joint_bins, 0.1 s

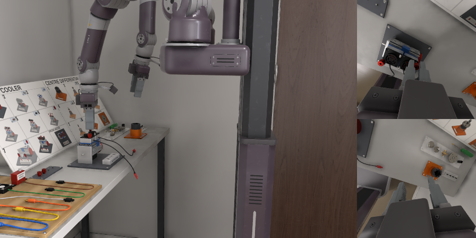R joints 23 7 59 111 4 -13 -58, 322 -305 984, 24 -12 -96, 48 -85 22, 52. L joints -35 64 19 70 0 27 48, 437 -77 883, 0 0 -100, 22 -98 1, 12. Torso joints 856. Base. Camera -41 1166 1159, 12 -97 -19, -99 -12 1

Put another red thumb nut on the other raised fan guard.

128 128 128 128 128 128 128 141 128 129 128 127 128 128 128 6 128 128 128 128
